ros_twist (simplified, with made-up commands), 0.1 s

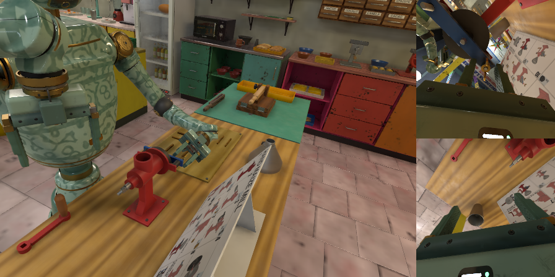R 410 -287 340, 0 0 -100, 50 87 0, 110. L 488 40 151, 0 -100 1, 80 0 -60, 38. Base. Camera 799 -523 622, -32 80 -51, 90 43 10

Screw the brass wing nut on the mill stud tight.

right_twist: {linear: {x: 0.000, y: 0.000, z: 0.000}, angular: {x: 0.00, y: 0.00, z: 0.00}}
right_gripper: {position: 0.110}
left_twist: {linear: {x: 0.000, y: 0.000, z: 0.000}, angular: {x: 0.00, y: 0.00, z: 0.00}}
left_gripper: {position: 0.000}
cmd_vel: {linear: {x: 0.000, y: 0.000}, angular: {z: 0.00}}
